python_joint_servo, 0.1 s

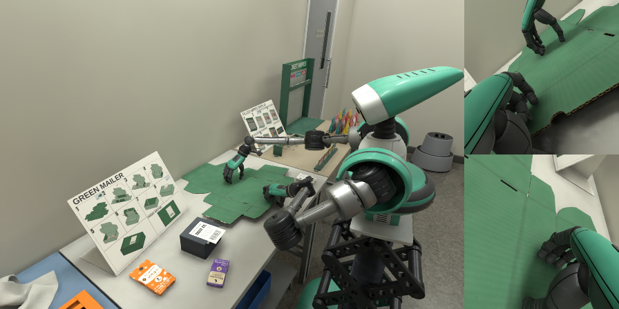R joints 74 12 -60 34 88 -62 -59, 662 -80 17, 3 -1 -100, 39 92 1, 56, tips 15 11 124, 22 82 125, 4 82 125, -12 82 122, -27 84 109. L joints 59 34 -94 124 -6 -85 91, 421 0 13, 35 -5 -93, -93 8 -36, 29, tips 16 -17 107, 16 -78 108, 6 -44 74, -10 -40 66, -22 -39 59. Torso joints 265. Base. Camera 54 990 758, 46 -78 -43, -86 -50 -1
right.servo_j([1.293, 0.206, -1.043, 0.591, 1.536, -1.085, -1.030])
right.gripper.move(0.056)
right.move_thumb(0.015, 0.011, 0.124)
right.move_index(0.022, 0.082, 0.125)
right.move_middle(0.004, 0.082, 0.125)
right.move_ring(-0.012, 0.082, 0.122)
right.move_little(-0.027, 0.084, 0.109)
left.servo_j([1.036, 0.594, -1.636, 2.160, -0.113, -1.483, 1.586])
left.gripper.move(0.029)
left.move_thumb(0.016, -0.017, 0.107)
left.move_index(0.016, -0.078, 0.108)
left.move_middle(0.006, -0.044, 0.074)
left.move_ring(-0.010, -0.040, 0.066)
left.move_little(-0.022, -0.039, 0.059)
torso.move(0.265)
base.move(0.000, 0.000, 0.000)

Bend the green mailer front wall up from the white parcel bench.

right.servo_j([1.281, 0.178, -1.041, 0.526, 1.542, -1.070, -1.073])
right.gripper.move(0.058)
right.move_thumb(0.019, 0.013, 0.125)
right.move_index(0.022, 0.087, 0.126)
right.move_little(-0.028, 0.085, 0.109)
left.servo_j([1.050, 0.593, -1.618, 2.119, -0.087, -1.441, 1.575])
left.move_thumb(0.016, -0.016, 0.106)
left.move_middle(0.006, -0.044, 0.075)
left.move_little(-0.021, -0.039, 0.060)
base.move(0.000, 0.000, 0.001)
